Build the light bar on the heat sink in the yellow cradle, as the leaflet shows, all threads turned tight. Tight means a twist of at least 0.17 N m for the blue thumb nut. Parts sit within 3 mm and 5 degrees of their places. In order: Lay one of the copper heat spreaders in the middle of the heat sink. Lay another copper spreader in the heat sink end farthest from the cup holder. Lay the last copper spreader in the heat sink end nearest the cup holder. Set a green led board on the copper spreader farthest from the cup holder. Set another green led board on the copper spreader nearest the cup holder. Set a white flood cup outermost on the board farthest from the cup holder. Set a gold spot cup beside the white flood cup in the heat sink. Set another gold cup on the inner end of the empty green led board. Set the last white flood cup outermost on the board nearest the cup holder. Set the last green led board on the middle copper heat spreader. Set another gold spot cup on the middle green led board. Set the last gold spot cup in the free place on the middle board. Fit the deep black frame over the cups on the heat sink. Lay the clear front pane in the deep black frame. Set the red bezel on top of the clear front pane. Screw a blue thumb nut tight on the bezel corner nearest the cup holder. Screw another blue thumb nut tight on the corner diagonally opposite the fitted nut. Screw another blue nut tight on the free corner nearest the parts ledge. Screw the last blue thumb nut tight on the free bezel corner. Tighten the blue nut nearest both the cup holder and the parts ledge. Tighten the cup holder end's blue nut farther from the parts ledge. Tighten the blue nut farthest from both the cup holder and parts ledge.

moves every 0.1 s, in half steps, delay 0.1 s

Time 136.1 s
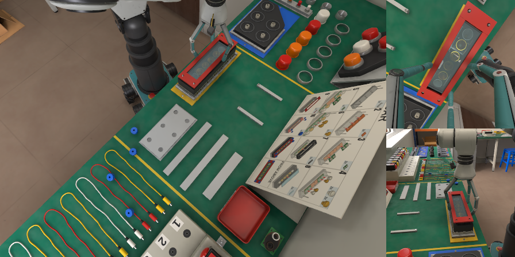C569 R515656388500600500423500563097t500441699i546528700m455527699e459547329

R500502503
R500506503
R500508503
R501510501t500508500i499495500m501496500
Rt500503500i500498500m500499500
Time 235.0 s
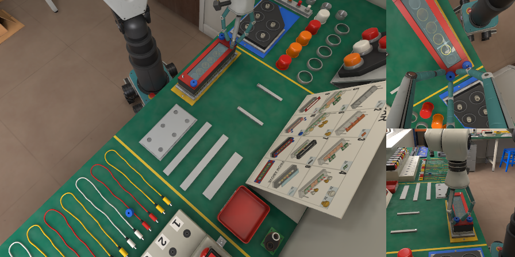C569 R537655397500600500491500600031t500478699i519511699m481511699e473542349

R500498503499352499500
R500500503499352499500
R500500503499352499500
R500498503499354501500
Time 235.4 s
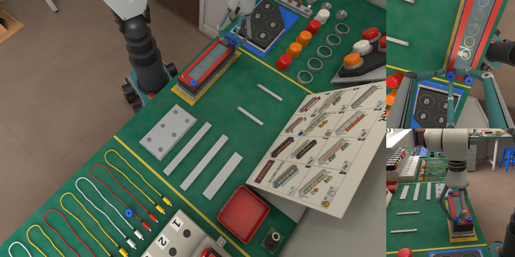C569 R537655397501600500426500567031t500478699i519511699m481511699e473550343

R499498501497354500500
R499498501497354500500
R499498501499352499500e501534482
R500498503500352500500
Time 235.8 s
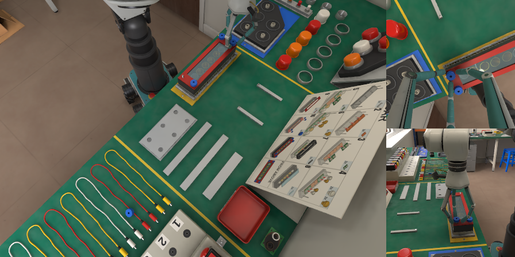C569 R537655397501600500401501488031t500478699i519511699m481511699e474557339

R499500501499352501500
R500500503499352501500
R499498501499354501500
R500498503500354500500
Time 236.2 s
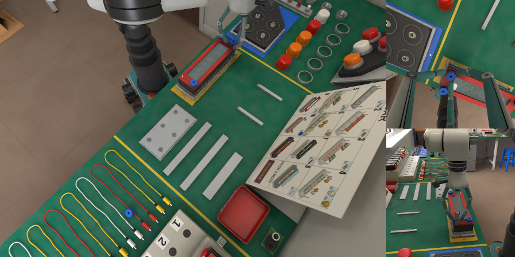C569 R537655397500600500445500417031t500478699i519511699m481511699e474562337

R500498500500354500500e500524492
R499498501500352500500
R499498501499352499500
R499500501500352500500
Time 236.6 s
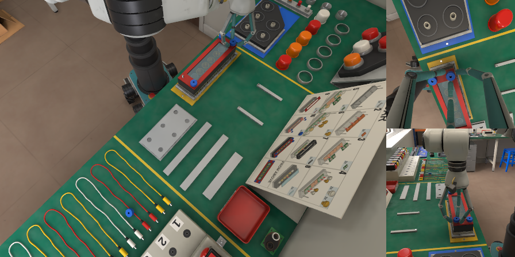C569 R537655397500600500526500403031t500478699i519511699m481511699e474566336

R500500500500352500500
R500498503499352501500
R500498503497352500500t500503500i496497500m504498500
R499498504499354499500
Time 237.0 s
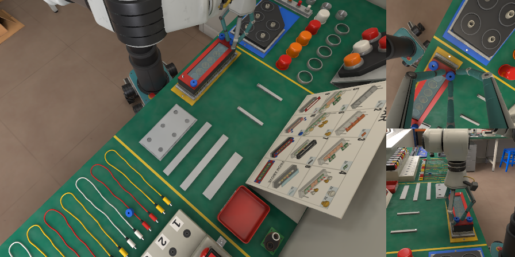C569 R537655397500600500590500457031t500478699i519511699m481511699e474571335

R499498501500378500500t500503500m504498500
R499498501500424500500t500503500i496498500m504498500
Rt500503500i496498500m504498500
R500498503t500503501i499500500m504497500
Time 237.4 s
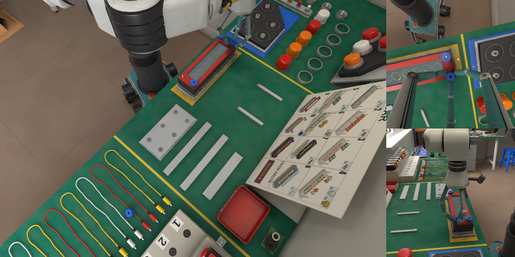C569 R537655397501600500598499519022t500482699i515509700m485509699e474573334

Rt500502500i496498499m503498499
Rt500506498i491494497m509496497
R500500503500508500500t500505498i492494497m508497497
R499500501500548500500i493495497
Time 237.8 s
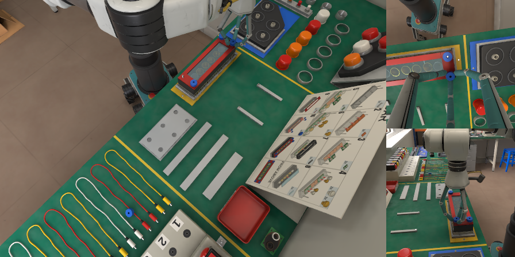C569 R537655397501600500598499520020t500483699i514508700m486508700e474573334

R499498501500592500500e500484503
R499498501500628500500
R500498503500642500500m505494497
R500498503500646500500
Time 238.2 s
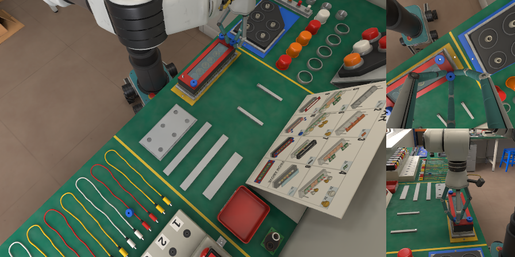C569 R537655397501600500587499450020t500483699i515507699m487510699e474570335

R499498501501646499500i492498498
R499498501501646499500
R499498501501646499500e496478501
R499498501500648500500
